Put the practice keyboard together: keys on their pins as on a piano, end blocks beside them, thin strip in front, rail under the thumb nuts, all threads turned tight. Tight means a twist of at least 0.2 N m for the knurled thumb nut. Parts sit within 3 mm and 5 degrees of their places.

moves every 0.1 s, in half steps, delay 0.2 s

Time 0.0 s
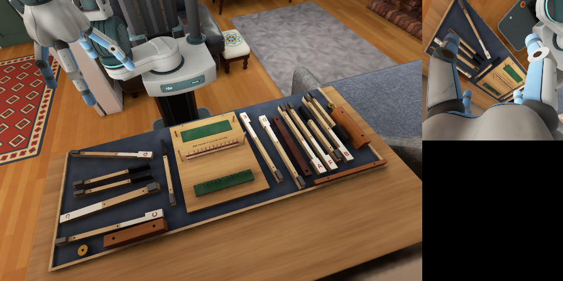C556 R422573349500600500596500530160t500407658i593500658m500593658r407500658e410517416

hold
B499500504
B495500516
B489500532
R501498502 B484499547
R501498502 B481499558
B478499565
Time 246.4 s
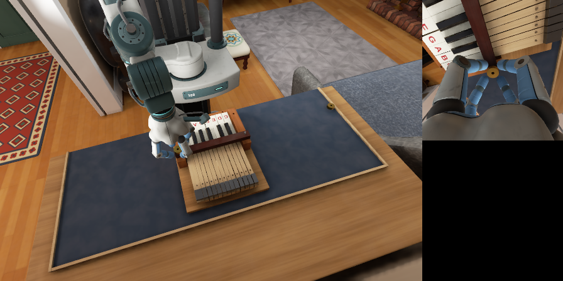C556 R466628327500600500436500423034t500473658i527500658m500527657r473500657e441524382

R500500500501380502500
R500498500500380500500
R502500499500380500500e502502499
R500500500500380500500
R500500500500380500500
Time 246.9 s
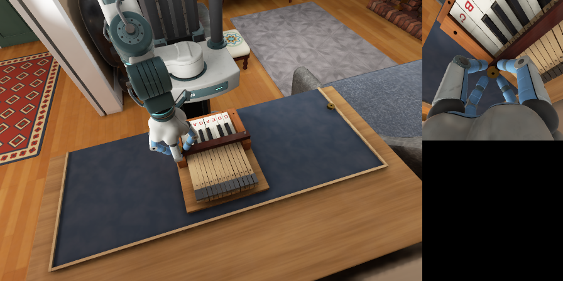C556 R466628327500600500538500407035t500473658i527500658m500527657r473500657e440523382

R502500499500380500500
R500500500498380501500
R501500502498380501500e503504500
R500500500500380500500
R500500500500380500500
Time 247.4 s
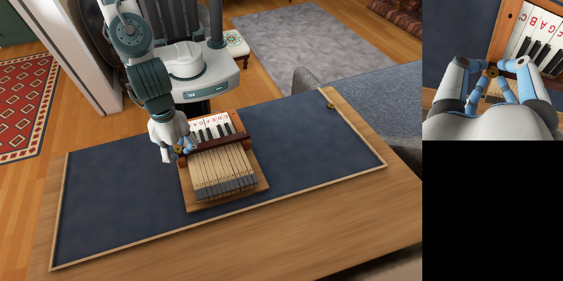C556 R466628327500600500599500489035t500473658i527500658m500527657r473500657e440523381

R500500500500380500500
R500500500498380501500
R500500500498380501500t500505500i494500500m500495500r504500500
R500500500500382500500
R500500500500406500500t500505500i494500499m500495500r504500500
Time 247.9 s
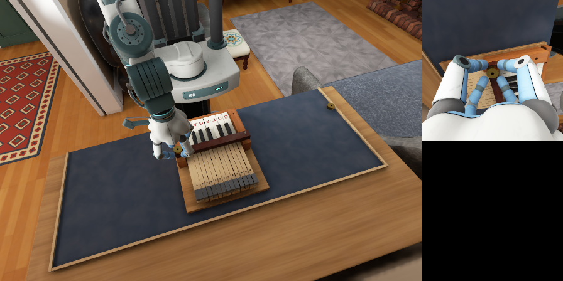C556 R466628327500600500556500583035t500473658i527500658m500527657r473500657e441522381

R500498500500452500500t500505500i494500499m500495500r504500500
Rt500505500i494500500m500495500r504500500
R500500500t500501500i499500500m500495500r504500500
R500500500500500500500t500505498i494500497m500495498r504500498
Rt500512493i483500490m500484491r515500492
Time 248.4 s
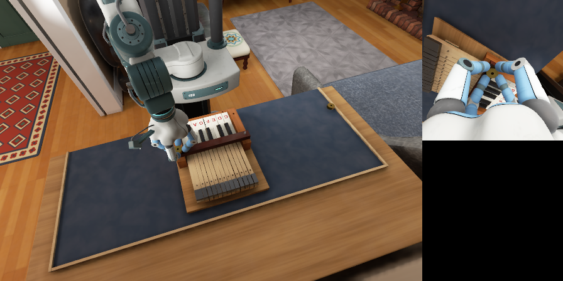C556 R466628327500600500496500600022t500479658i520500658m500521658r478500657e441522380

Rt500519490i473500484m500475485r525500486
R500500500500508500500t500515492i478500488m500479488r520500489
R500498500500546500500i479500489e500506506
R500498500500588500500r519500490
R500498500500612500500t500515493i478500488m500478488r520500489
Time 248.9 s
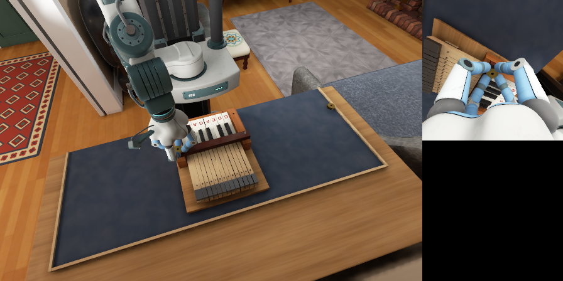C556 R466628327500600500501500600019t500481657i519500657m500519657r480500657e441522380

R500500500500616500500t500517491i475500485m500475485r523500486
R500498500500618500500t500519490i472500483m500473483r526500485
R500498500500618500500t500519489i471500482m500471482r527500484e500506503
R500498500500616500500
R500498500500616500500
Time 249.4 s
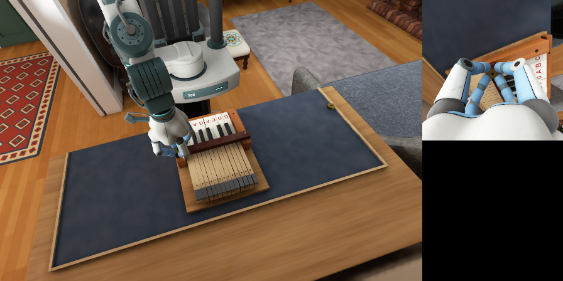C556 R466628327500600500584500554019t500481657i518500657m500519657r480500656e441522381

R502498499500616500500
R500498500500616500500
R499498498500618500500e501508502
R499498498500618500500
R499498498500616500500
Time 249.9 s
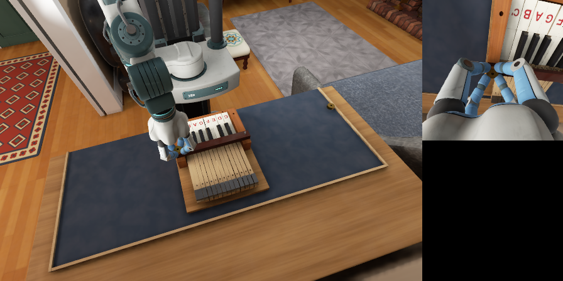C556 R466629327500600500589500454019t500481657i518500657m500519657r480500656e441523381

R499498498500616500500
R499498498500618500500
R499498498500618500500
R499498498500616500500e500506506
R497498500500612500500
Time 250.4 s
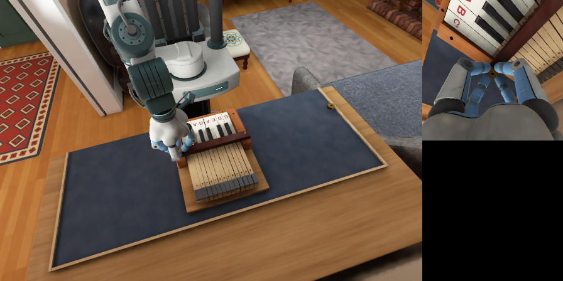C556 R466629327500600500505500400019t500481657i518500657m500519657r481500656e441524381

R498498501500596500500
R498498501500576500500
R498498501500562500500
R498498501500558500500
R498498501500558500500
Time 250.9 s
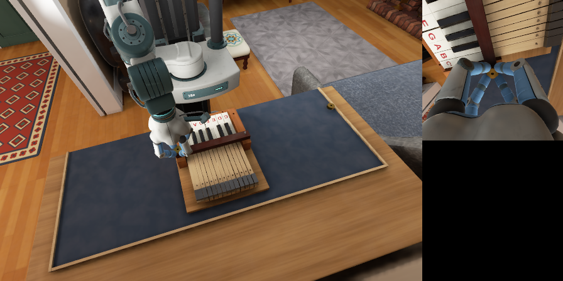C556 R466629327500600500428500430019t500481657i518500657m500519657r481500656e441524382

R498498501500560500500
R498498501500560500500
R498498501500558500500e501506507
R498498501500558500500
R498498501500558500500
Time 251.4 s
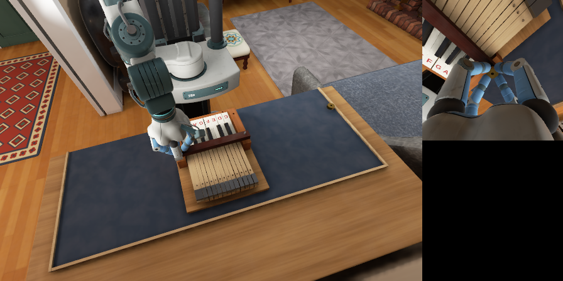C556 R466629327500600500403500476019t500481657i518500657m500519657r480500656e441524382

R498498501500560500500
R498498501500558500500
R498498501500544500500
R498498501500528500500
R498498501500520500500
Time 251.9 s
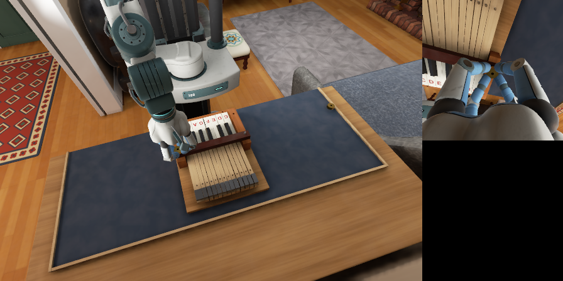C556 R466629327500600500403500526019t500481657i518500657m500519657r480500656e441525383

R500500500500494500500
hold
Rt500518491m501471482
hold
hold
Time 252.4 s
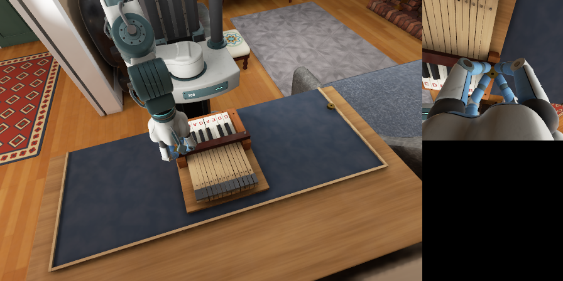C556 R466629327500600500404500529019t500481657i518500657m500519657r480500656e441525383

R500500500500516500500
R500500500500532500500
R500500500500540500500
R500500500500540500500
R500500500500530500500
R500500500500520500500
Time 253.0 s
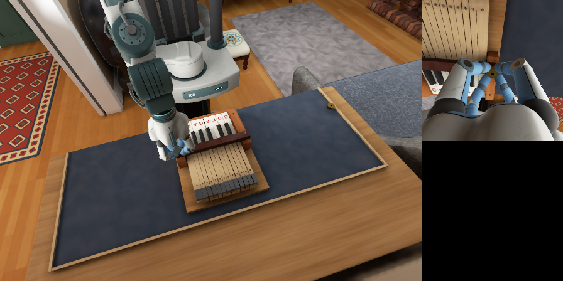C556 R466629327500600500411500545019t500481657i518500657m500519657r480500657e441525383

R500500500500492500500
hold
hold
hold
hold
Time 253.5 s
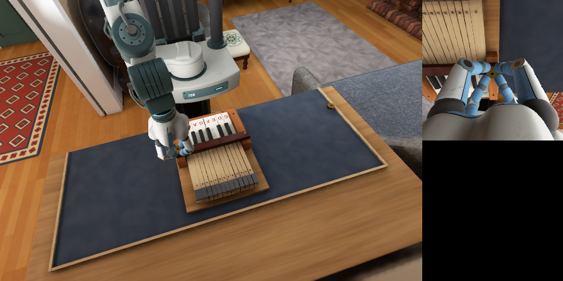C556 R466629327500600500414500551019t500481657i518500657m500519657r480500656e441525383

Rt500510496i485500492m501484492r514500493
Rt500499500i501500500m500499500r501500500
Rt500498500i502500500m500502500r498500500
Rt500496500i504500500m500504500r496500500
Rt500494500i506500500m500506500r494500500
Rt500494500i507500500m500506500r493500500
Rt500497500i504500500m500504500r497500500
Rt500499500
hold
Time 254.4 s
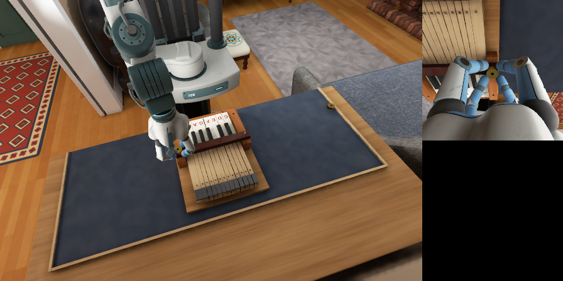C556 R466629327500600500414500551032t500474657i525500658m500525658r474500657e441525383

hold
R500486500
R501468502500498500500
R508446503500494500500
R519436507500488500500
R540450516500474500500
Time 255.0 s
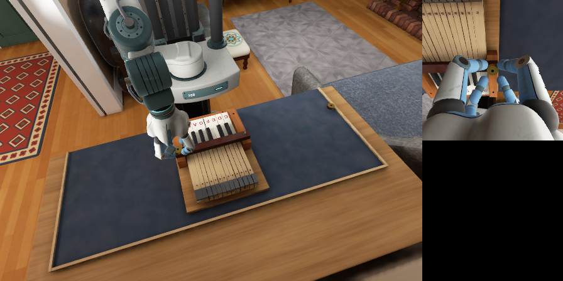C556 R466624327500600500414500551035t500473657i527500657m500527658r473500657e440524384

R562476523500460500500
R584498533501446502500
R598510537503438500500
R605514542502434499500
R605514542502434499500e545510488
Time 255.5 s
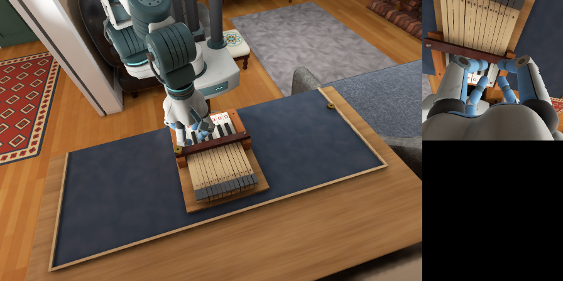C556 R481616333499600500402500520035t500473657i527500657m500527658r473500657e442521387

R603514543500434500500
R603514543500432500500
R603514541500432497500
R603514541502434499500
R603514541500434500500
